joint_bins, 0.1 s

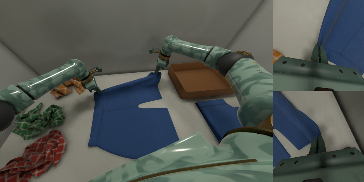R joints 83 50 -81 73 115 -89 -9, 584 -340 110, 11 17 -98, 84 -54 0, 4. L joints 83 18 -88 64 110 -86 -12, 586 78 71, 3 -21 -98, -99 -13 0, 4. Torso joints 318. Base. Head -20 52. Camera 145 -26 548, 58 -21 -78, -34 -94 0

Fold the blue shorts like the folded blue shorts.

133 132 127 138 132 119 135 12 131 130 127 134 130 123 131 0 128 128 128 128 128 128
